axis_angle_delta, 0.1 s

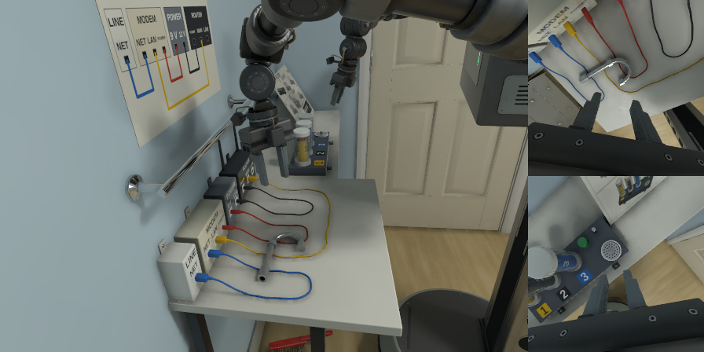R 529 -382 181, 32 -9 -94, -27 -96 0, 24. L 521 307 197, -13 8 -99, -54 -84 0, 46. Camera 258 899 528, 39 -80 -45, -92 -39 -10

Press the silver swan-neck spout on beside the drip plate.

right position: -1.3 0.0 1.5; rotation: -0.29 0.70 0.65 0.6
left position: 0.2 0.4 -3.5; rotation: 0.39 0.43 -0.82 16.5
